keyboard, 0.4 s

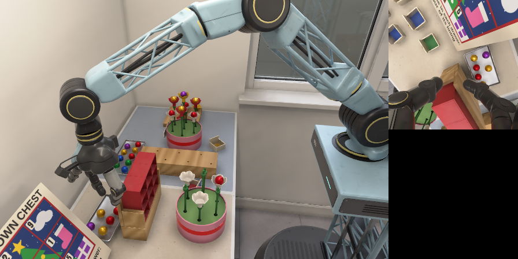R -231 563 548, 7 100 -3, -78 7 63, 36, tips 0 -31 176, 30 125 157, 0 28 179, -30 124 157. Base. Camera 786, 0 54 84, 100 0 0

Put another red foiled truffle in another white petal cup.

> a36 f86 w53 k1 e28
